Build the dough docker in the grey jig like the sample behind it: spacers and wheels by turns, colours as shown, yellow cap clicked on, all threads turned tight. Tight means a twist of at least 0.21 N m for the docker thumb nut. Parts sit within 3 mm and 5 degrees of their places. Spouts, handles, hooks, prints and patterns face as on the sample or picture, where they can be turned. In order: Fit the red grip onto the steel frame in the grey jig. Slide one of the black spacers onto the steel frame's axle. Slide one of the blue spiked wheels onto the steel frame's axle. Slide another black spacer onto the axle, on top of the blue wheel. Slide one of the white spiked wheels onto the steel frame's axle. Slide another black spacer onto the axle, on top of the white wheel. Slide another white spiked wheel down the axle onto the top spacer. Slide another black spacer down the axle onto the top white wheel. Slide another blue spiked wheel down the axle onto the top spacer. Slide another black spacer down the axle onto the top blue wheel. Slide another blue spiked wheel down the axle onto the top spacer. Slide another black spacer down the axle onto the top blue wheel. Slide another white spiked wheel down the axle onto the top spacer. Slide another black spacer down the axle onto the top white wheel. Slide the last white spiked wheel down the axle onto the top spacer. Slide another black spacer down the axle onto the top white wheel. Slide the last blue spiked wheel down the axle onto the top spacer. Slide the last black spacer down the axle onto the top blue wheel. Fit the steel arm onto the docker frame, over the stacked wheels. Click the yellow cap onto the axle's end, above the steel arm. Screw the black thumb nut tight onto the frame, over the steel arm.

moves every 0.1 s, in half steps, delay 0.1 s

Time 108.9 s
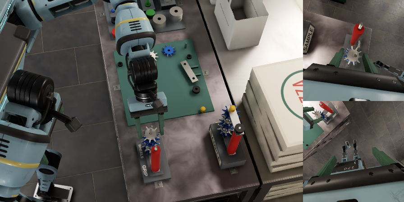C559 R447733366501600501479501402110e420716303 L506803402511584447402500480057e474741502

hold
hold
hold
L500500500500500500511
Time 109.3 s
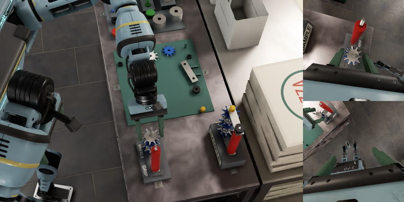C559 R447733366501600501479501402110e420716303 L506804402511584447402500480057e474741502

hold
hold
hold
L500498504
L495492523
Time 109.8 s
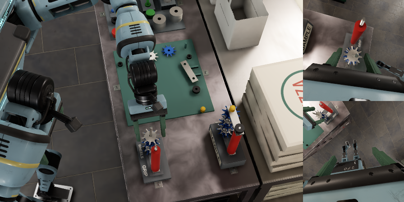C559 R447733366501600501479501402110e420716303 L506804402511584447402500480068e474741502

L490484548
L483484579500496500500
L478492599500494500500
L473508606500492500500
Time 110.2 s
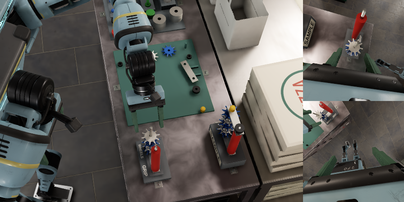C559 R447733365501600501479501402110e420716303 L503802414512584447402500478068e468740517

L469520605500490500500e445510589
L466528601500488500500e437514590
L466530601500488500500e430524587
L466532601500488502500e424532584
